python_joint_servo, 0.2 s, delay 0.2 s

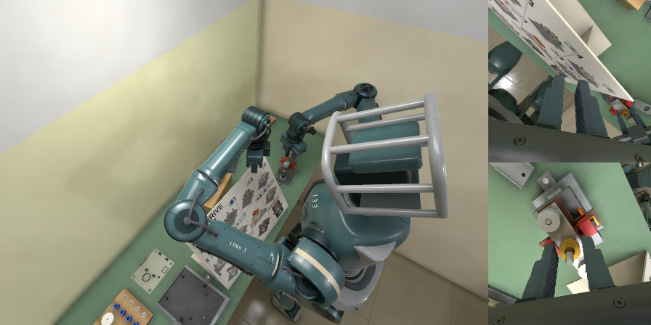R joints 99 59 -99 130 -87 85 -7, 346 -209 136, 0 2 -100, -97 23 0, 27. L joints 119 25 -85 106 -59 99 -57, 345 49 331, 0 0 -100, 62 -79 0, 14. Torso joints 364. Base. Camera 66 405 958, 40 -44 -80, -75 -66 -1
right.servo_j([1.724, 1.038, -1.724, 2.263, -1.521, 1.489, -0.123])
right.gripper.move(0.027)
left.servo_j([2.083, 0.433, -1.475, 1.848, -1.033, 1.726, -0.994])
left.gripper.move(0.014)
torso.move(0.364)
base.move(0.000, 0.000, 0.000)

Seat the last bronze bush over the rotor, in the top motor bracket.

right.servo_j([1.746, 1.031, -1.705, 2.258, -1.488, 1.520, -0.121])
